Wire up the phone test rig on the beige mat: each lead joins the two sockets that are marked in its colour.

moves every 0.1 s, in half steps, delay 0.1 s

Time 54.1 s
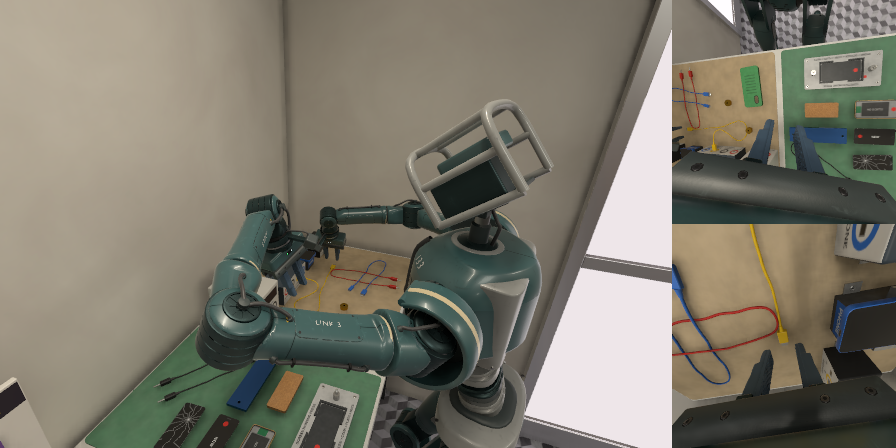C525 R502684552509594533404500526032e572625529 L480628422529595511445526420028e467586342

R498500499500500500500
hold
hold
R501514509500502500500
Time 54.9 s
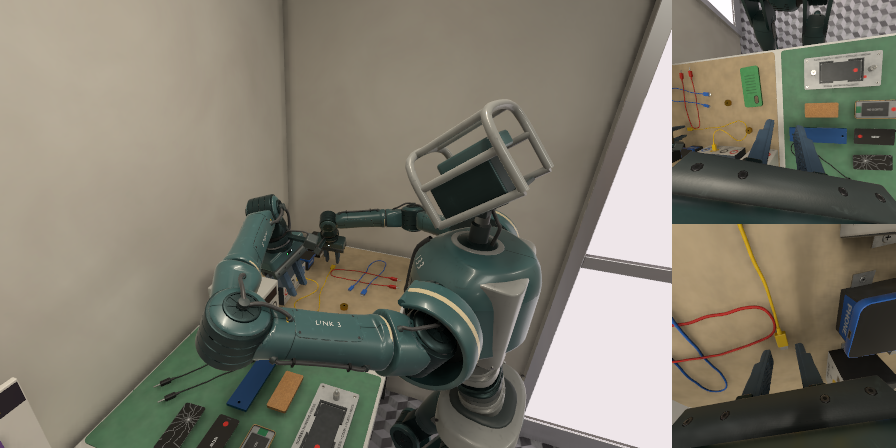C525 R503692556511594532405500531032e571629528 L480628422529595511445526420028e467586342

R501532504500502500500
R500524500
R500516500
R500508500
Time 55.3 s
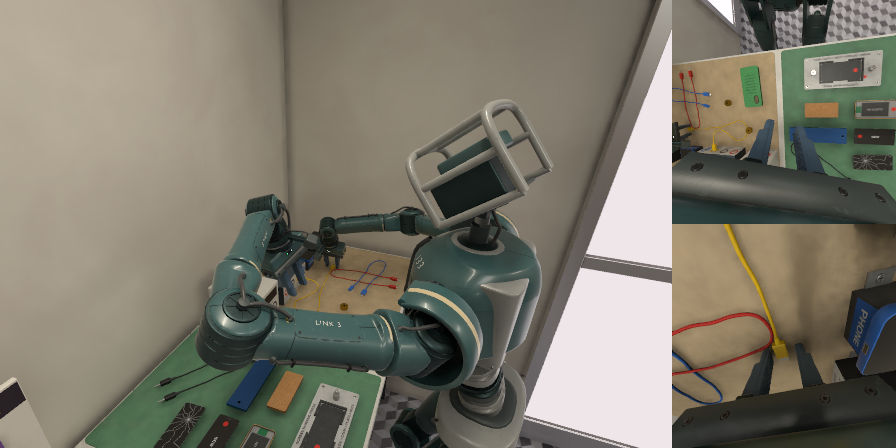C525 R503697556511594532405500532032e570631527 L480628422529595511445526420028e467586342

hold
hold
R498502493
R496498488
R496500488
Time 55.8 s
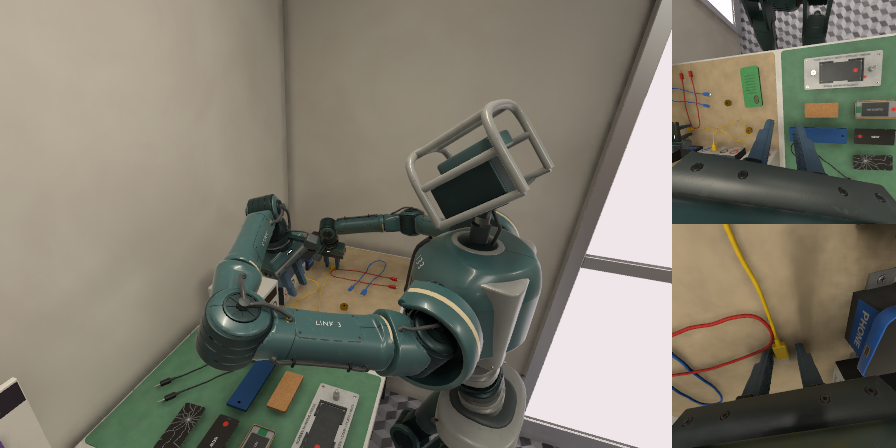C525 R503697555511594532405500532032e570631527 L480628422529595511445526420028e467586342

hold
hold
R500500500500500500468
hold
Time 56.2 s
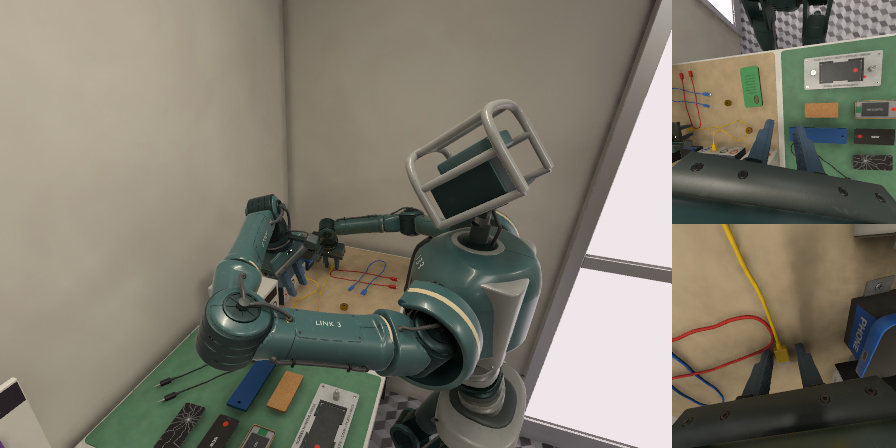C525 R503697555511594532405500532031e570631526 L480628422529595511445526420028e467586342

hold
hold
hold
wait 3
R500476500500498500500
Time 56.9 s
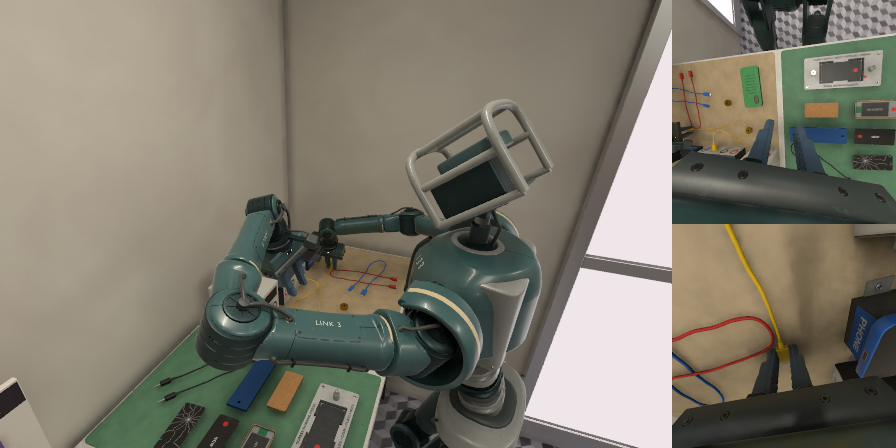C525 R503697555511594532405500532016e570631526 L480628422529595511445526420028e467586342

R501450503500494500500
R503430511500480500500e521462518
R506428519500460500500 L500500500
R508436528502444501500
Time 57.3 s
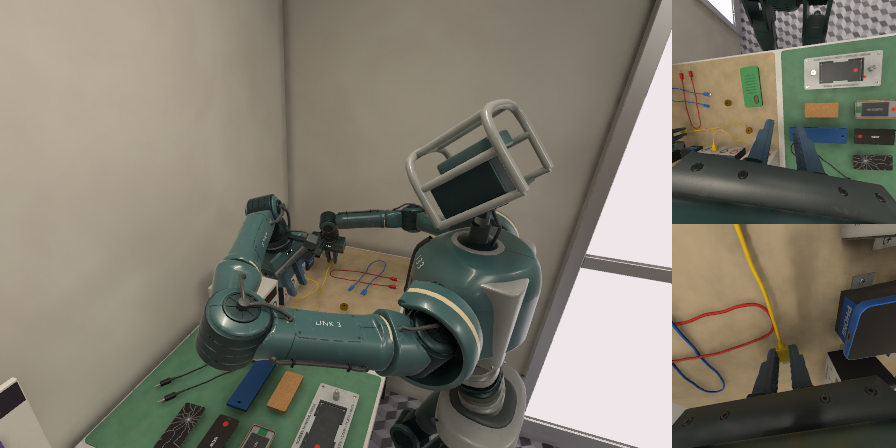C525 R503686556508594533402500521016e574625530 L480628422529595511445526420028e467586342

R510450533500434500500
R509464535500428500500
R508476534501428503500
R508488532502428501500
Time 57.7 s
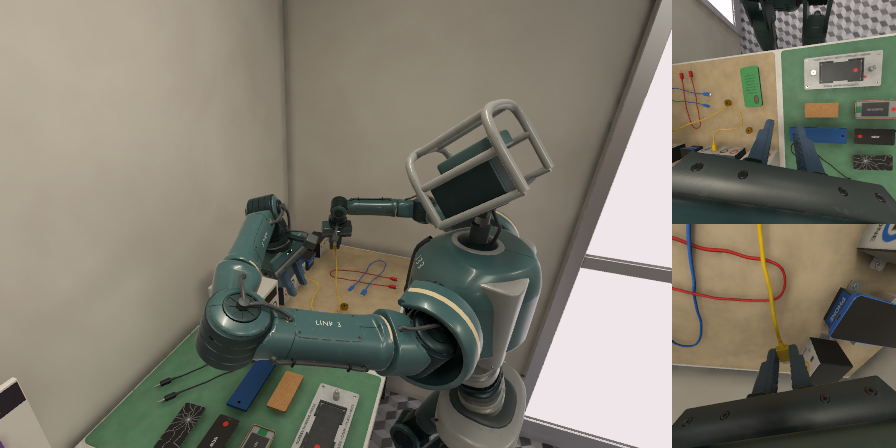C525 R505677562493594533402500480016e583622533 L480628422529595511445526420028e467586342

R511496531500428500500e542492508
R510506533500428500500e534494505
R508516534502428501500
R502530537502432501500
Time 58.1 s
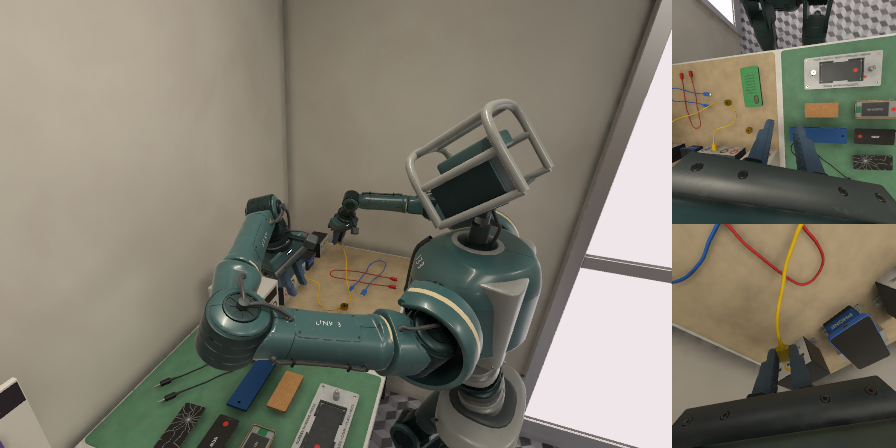C525 R507676569477594525426500433016e592620535 L480628422529595511445526420028e467586342

R499540540502438501500
R492542535502454501500
R490538528502470501500
R493522515502484501500
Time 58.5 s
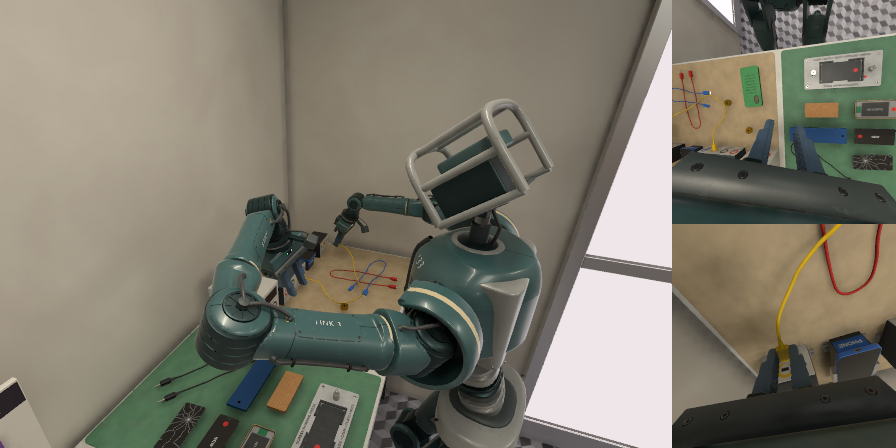C525 R506684577468594513463499407016e588625534 L480628422529595511445526420028e467586342

hold
R500500500
hold
hold
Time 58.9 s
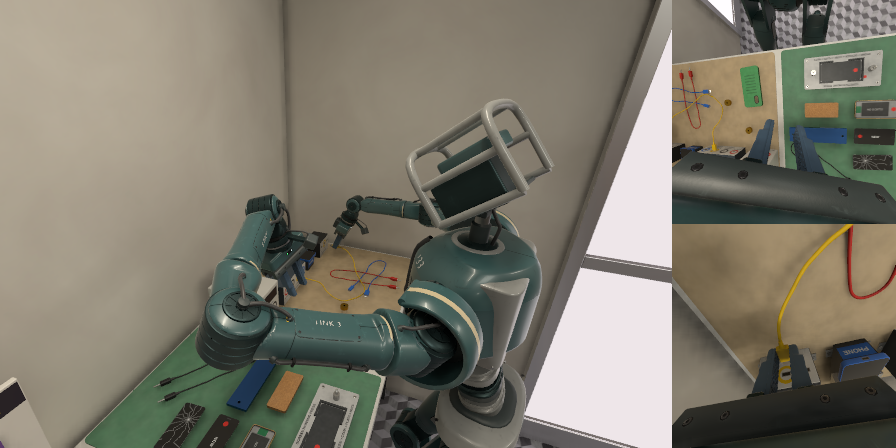C525 R506687578467594512467500406016e588626533 L480628422529595511445526420028e467586342

R489500507499500497500
R480498516
R473498518
R478500516
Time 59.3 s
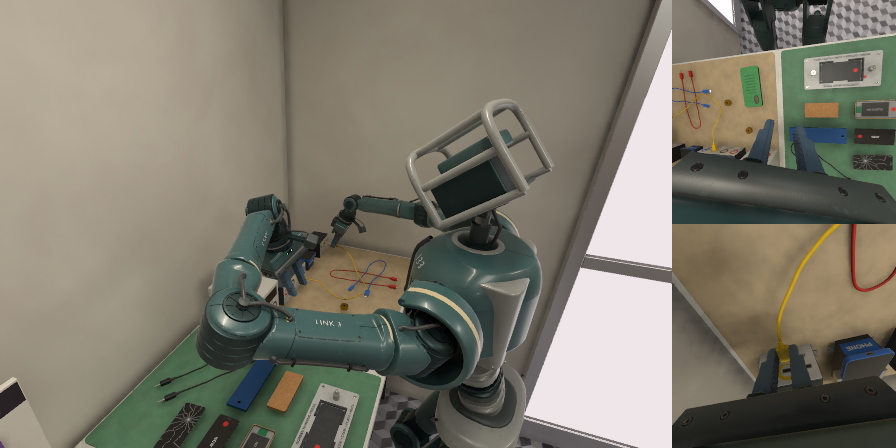C525 R502686581468594511467500406016e581626532 L480628422529595511445526420028e467586342

R482500511
R487500508
R486500504
R488500504
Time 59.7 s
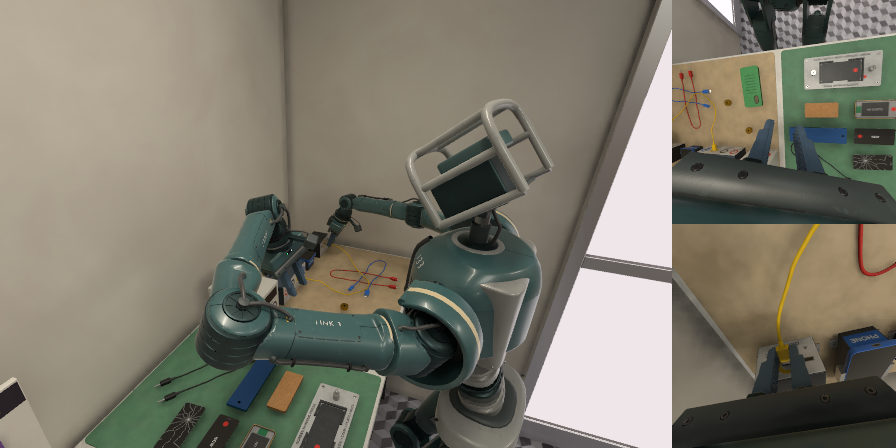C525 R499686583468594511467500406016e575626530 L480628422529595511445526420028e467586342

R484500505
R481500506501500503500
R476500509503500505500
R473502510504500508500
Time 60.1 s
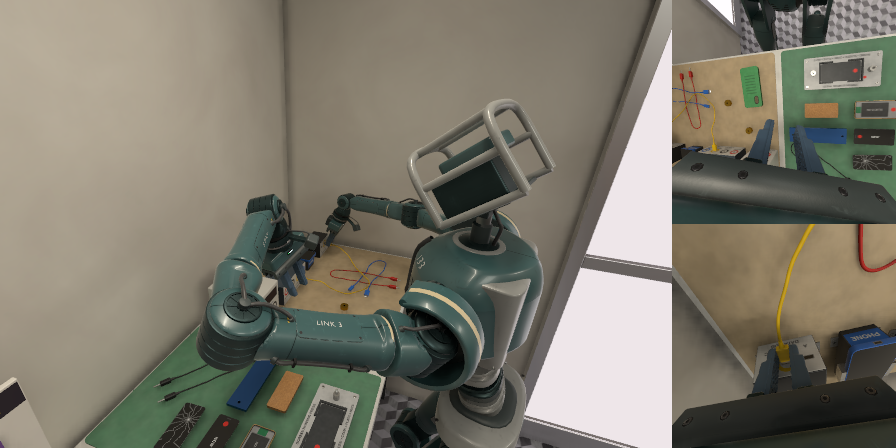C525 R498686583469595510467500406016e571625528 L480628422529595511445526420028e467586342

R473502510
hold
hold
hold
R491500503503502505500
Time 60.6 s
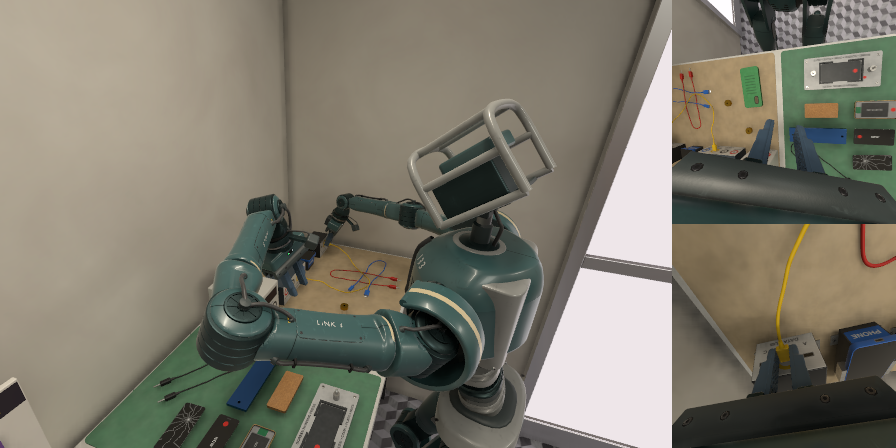C525 R497686583469594511467500405016e568625527 L480628422529595511445526420028e467586342

R500500500501502503500
R503500499
hold
hold
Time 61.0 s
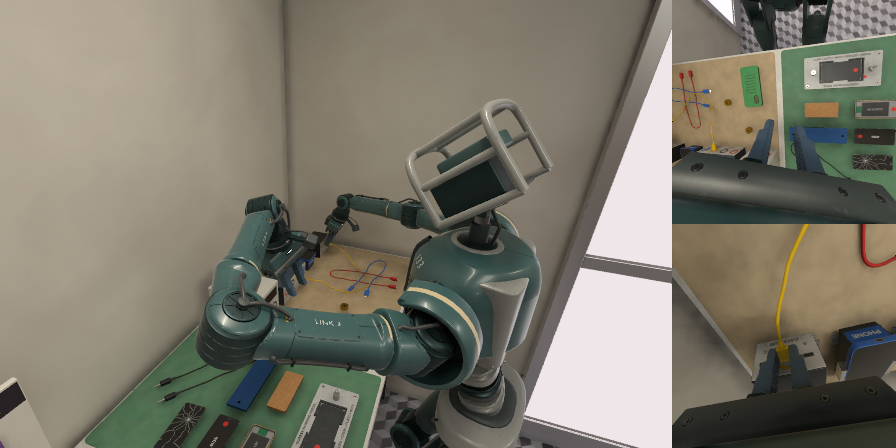C525 R497686583468594511467500406016e572626529 L480628422529595511445526420028e467586342

R501500498500500500500
R501500498500500500516
hold
hold
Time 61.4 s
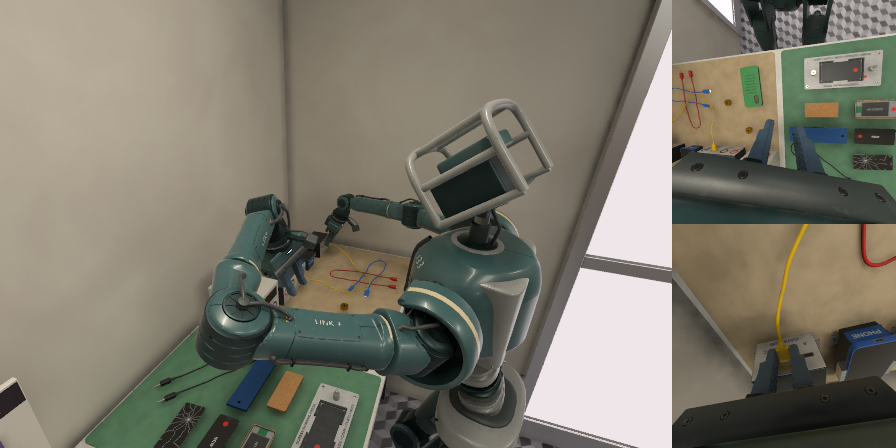C525 R497686583468594511467500406022e572626529 L480628422529595511445526420028e467586342

hold
hold
hold
R509480497
R521462488500496500500
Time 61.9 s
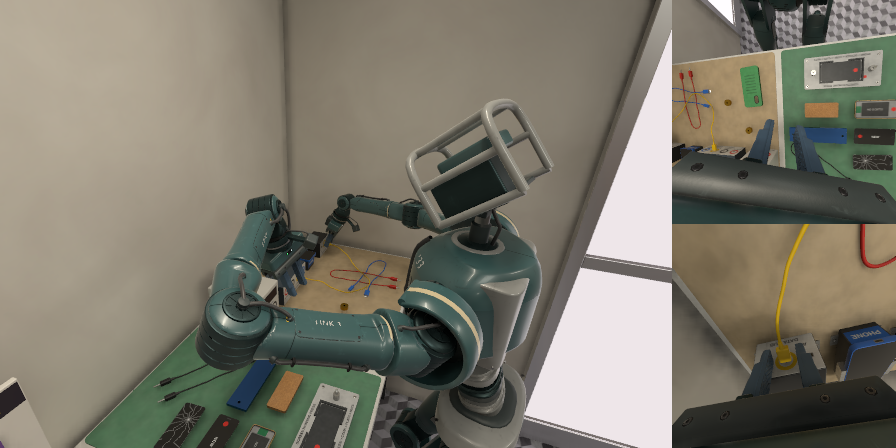C525 R497686583468594511467500406032e572626529 L480628422529595511445526420028e467586342

R528454467500482500500e570478523
R532460441500466500496e581478523
R536470419500450500500
R536480405500440500500
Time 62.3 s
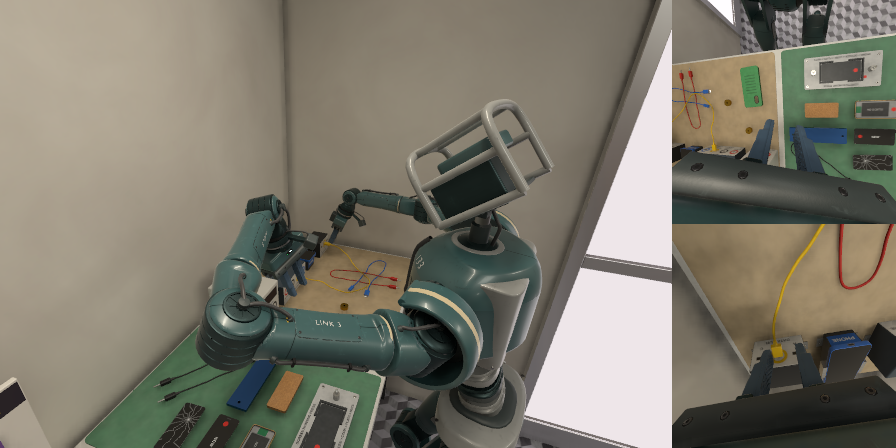C525 R503677574466594506483501401028e590621534 L480628422529595511445526420028e467586342

R536488398500436500500
R537492396500434500500
R537498396498434499500
R536504398498434499500
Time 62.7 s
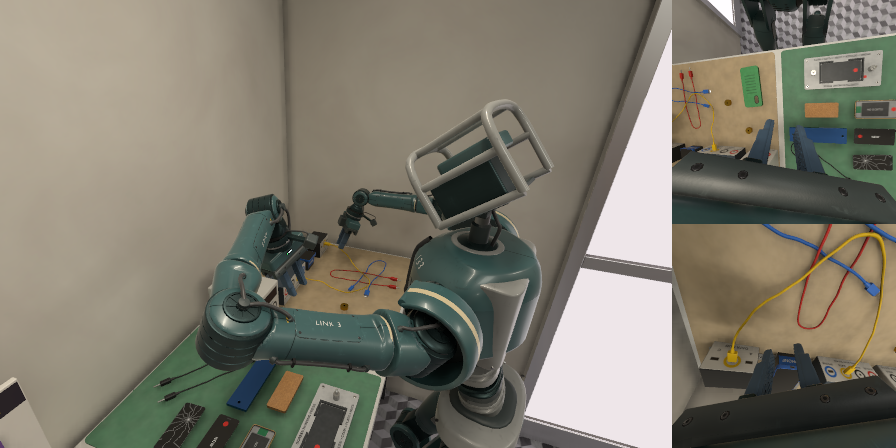C525 R511675553467594491528501404028e602621535 L480628422529595511445526420028e467586342

R536510400500436500500
R536516405500438500500
R532524416498444499500
R527532431498452499500e509502499
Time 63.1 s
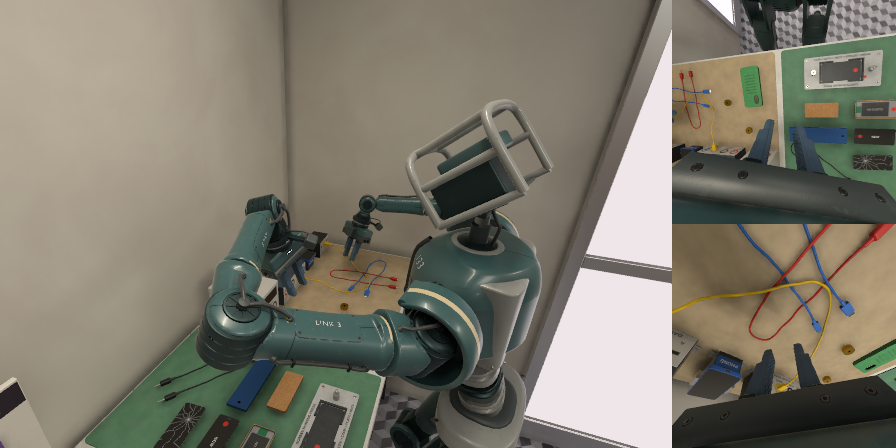C525 R519677533475594477568501426028e608623535 L480628422529595511445526420028e467586342

R520536448500462500500
R515532463500472500500
R510520478501484498500
R502506494500494500500
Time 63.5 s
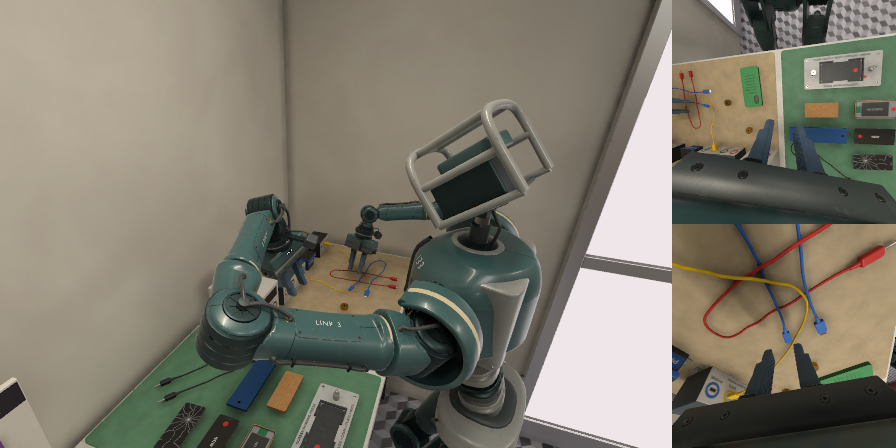C525 R523684523481594471584500446028e608624534 L480628422529595511445526420028e467586342

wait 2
R500500500
hold
R500502500
R494518498500502500500
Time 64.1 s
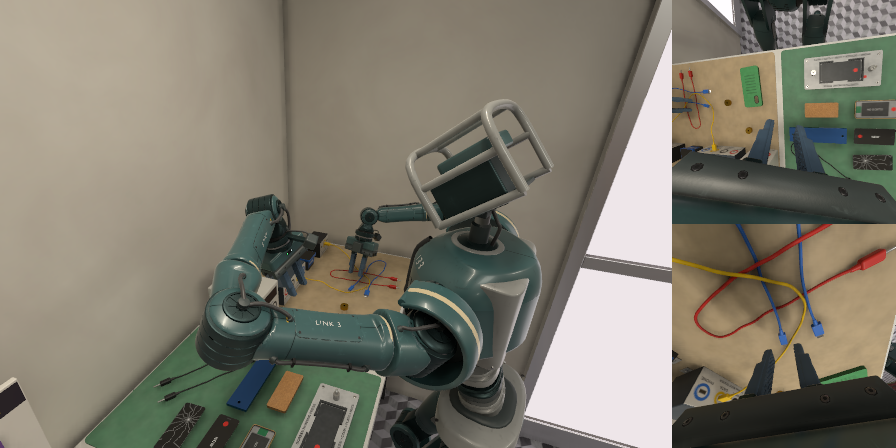C525 R523684522482594471585500447028e608624534 L480628422529595511445526420028e467586342

R489534494501504498500
R487542494
R489542496500504500500
R494538498
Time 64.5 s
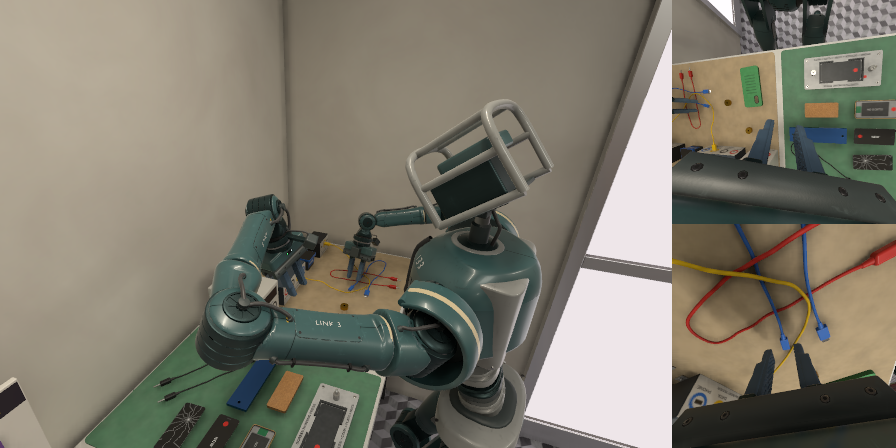C525 R521691521482594472584500445028e605627534 L480628422529595511445526420028e467586342

R498530499
R498522499
R500516500
hold
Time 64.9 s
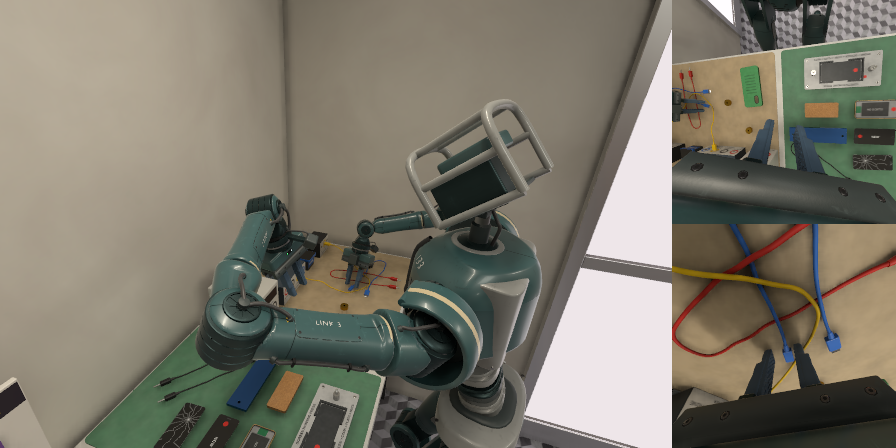C525 R521697521481594472583500445028e604629534 L480628422529595511445526420028e467586342

hold
R497502495
R496500492
R494500492
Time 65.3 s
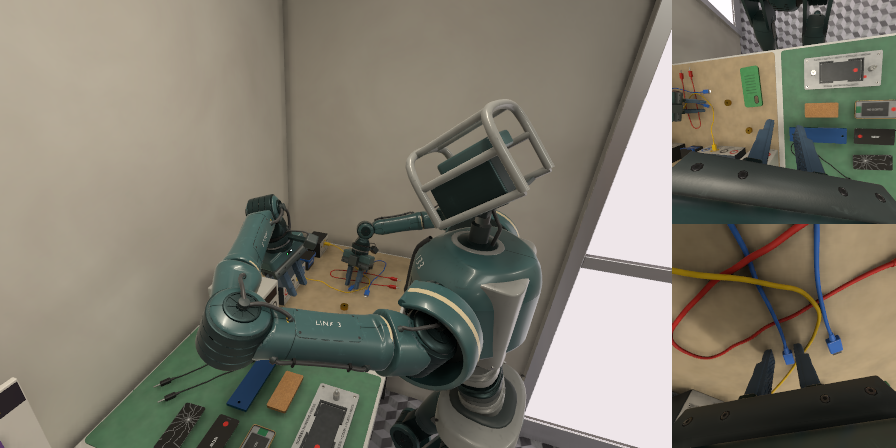C525 R521697521481594472583500444028e604629534 L480628422529595511445526420028e467586342

hold
R498502499
R500502500500500500472
hold
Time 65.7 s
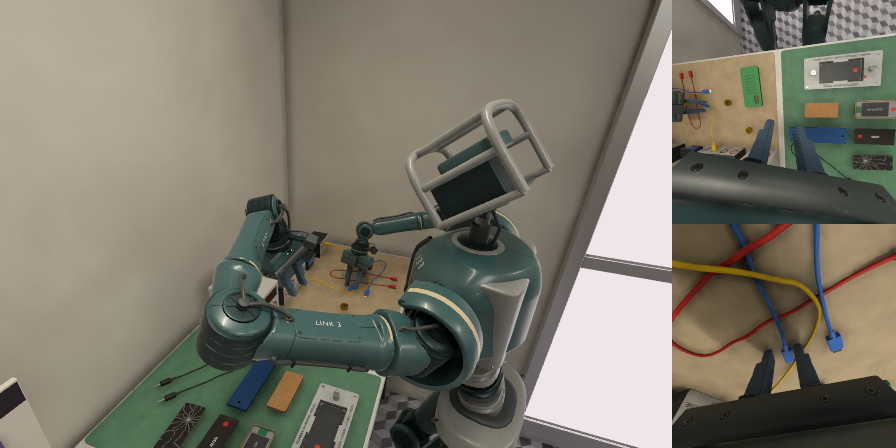C525 R520697520482594472583500445027e604629534 L480628422529595511445526420028e467586342

hold
hold
hold
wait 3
R500478500
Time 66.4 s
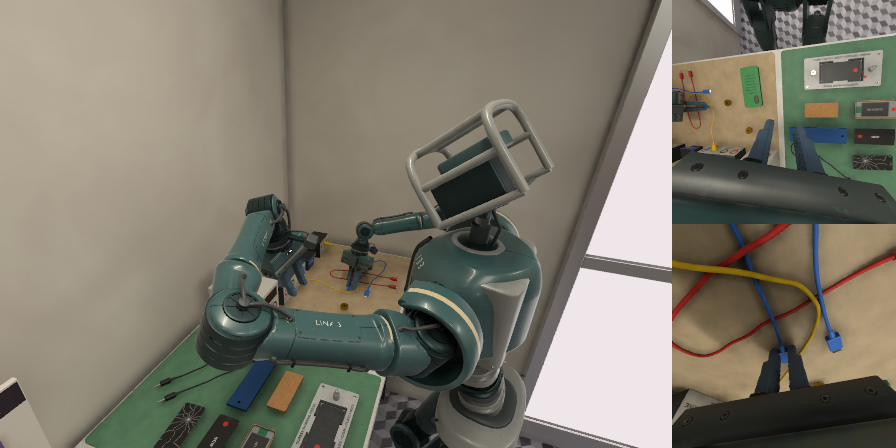C525 R520697520482594472583499445012e604629534 L480628422529595511445526420028e467586342

R497454503499504502500
R490434511499516502500
R483428520498530499500
R471432530498548499500
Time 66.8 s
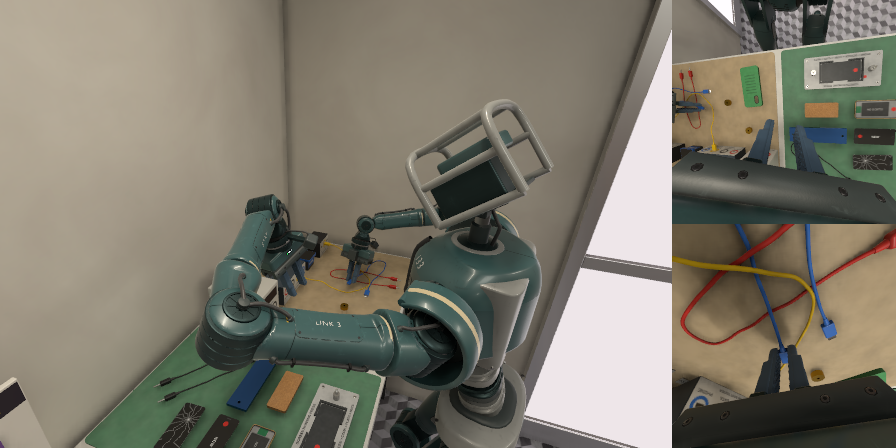C525 R519689521479594473580500440012e605627534 L480628422529595511445526420028e467586342

R463446540497560501500e494476504
R461462546497566501500
R461474548499568502500
R461488548499570502500
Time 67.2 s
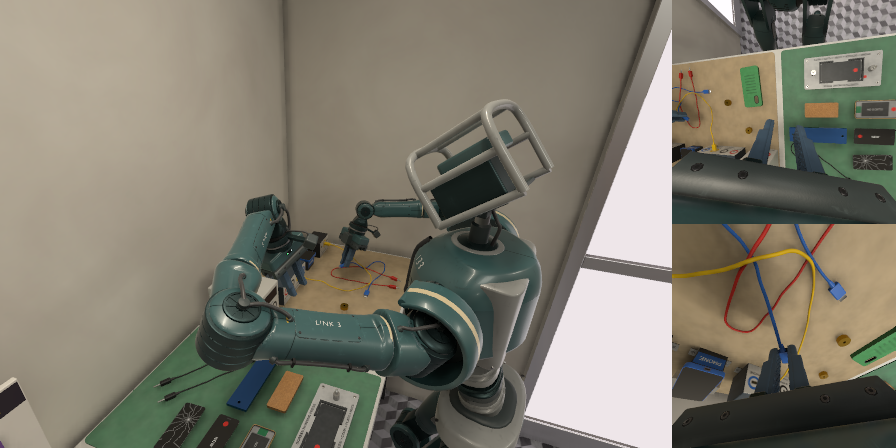C525 R512677529470594482550499414012e604622535 L480628422529595511445526420028e467586342

R461500548499570502500
R458512549499568502500
R456524549499564502500
R458532545499554502500
